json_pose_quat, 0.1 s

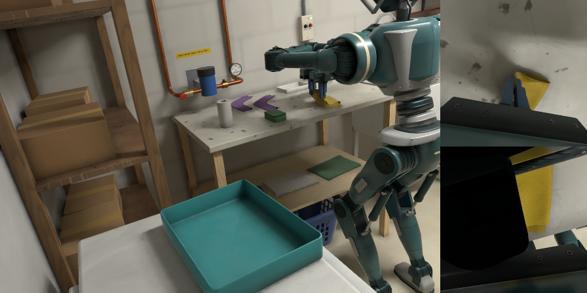R 361 100 936, 1 4 -100, -13 -99 -4, 4. L 462 84 934, 0 3 -100, -12 -99 -3, 4. Base. Camera -940 1078 1390, 88 -30 -38, -37 -92 -14
{"right": {"position": [0.361, 0.100, 0.936], "rotation": [0.020, -0.998, 0.067, -0.003], "gripper": 0.004}, "left": {"position": [0.462, 0.084, 0.934], "rotation": [0.015, -0.998, 0.059, -0.001], "gripper": 0.004}, "base": [0.000, 0.000, 0.000]}

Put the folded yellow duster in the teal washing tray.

{"right": {"position": [0.360, 0.096, 0.942], "rotation": [0.027, -0.997, 0.067, 0.002], "gripper": 0.000}, "left": {"position": [0.462, 0.079, 0.942], "rotation": [0.026, -0.998, 0.059, -0.003], "gripper": 0.000}, "base": [0.000, 0.000, 0.001]}
